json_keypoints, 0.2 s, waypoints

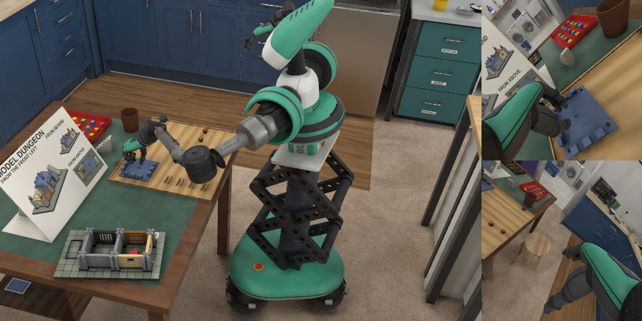R 336 -341 316, 1 0 -100, 98 20 1, 96, tips 15 -12 123, 21 106 124, 4 106 125, -13 107 122, -28 104 102. L 573 300 58, 0 0 -100, -99 -10 0, 19, tips 15 -29 125, 24 -63 126, 6 -64 125, -10 -40 66, -22 -39 60. Base. Camera -383 1481 1255, 31 -72 -62, -90 -42 4
{"right": {"points": [334.2, -341.3, 435.7, 278.7, -352.3, 315.0, 392.4, -329.6, 316.4], "thumb": [15.0, -12.1, 123.0], "index": [21.1, 105.7, 124.2], "middle": [4.0, 106.3, 125.3], "ring": [-12.5, 106.7, 121.6], "little": [-28.1, 104.4, 102.2]}, "left": {"points": [573.2, 300.0, 177.9, 553.8, 298.0, 57.9, 593.1, 302.0, 57.9], "thumb": [15.2, -29.3, 124.7], "index": [23.9, -63.5, 125.5], "middle": [6.0, -64.2, 125.0], "ring": [-9.8, -39.9, 66.0], "little": [-21.5, -39.2, 59.5]}, "base": [0.0, 0.0, 0.000]}

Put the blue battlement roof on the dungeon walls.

{"right": {"points": [334.1, -341.4, 435.7, 278.6, -352.4, 315.0, 392.4, -329.6, 316.4], "thumb": [14.9, -12.0, 123.1], "index": [21.1, 105.6, 124.3]}, "left": {"points": [570.9, 293.2, 170.0, 551.8, 290.6, 50.0, 590.3, 297.6, 50.1], "thumb": [15.4, -29.4, 124.8], "index": [23.9, -63.4, 125.6], "ring": [-9.8, -39.8, 66.0], "little": [-20.9, -38.8, 59.4]}, "base": [0.1, -0.1, 0.000]}
